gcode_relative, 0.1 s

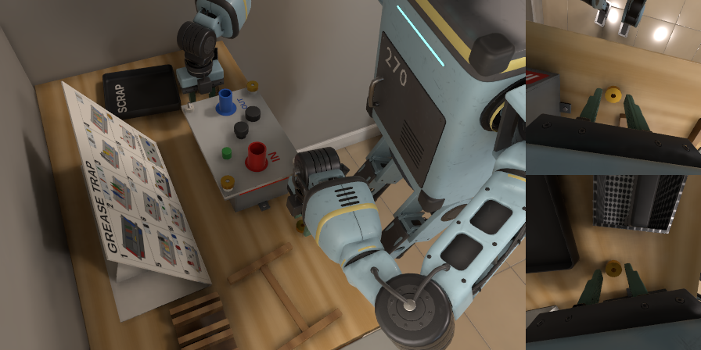R 464 -309 880, 0 0 -100, -99 -14 0, 40. L 312 110 879, 0 0 -100, -15 99 0, 40. Base. Camera 559 524 1705, -19 -55 -81, -96 26 5

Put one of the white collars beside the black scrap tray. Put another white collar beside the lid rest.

T1 G91 G1 X1.5 Y2.4 Z18.7 A0.3 B-0.1 C-7.6 S40.0
T2 G91 G1 X-0.9 Y-2.7 Z19.7 A0.0 B0.0 C-8.6 S39.7
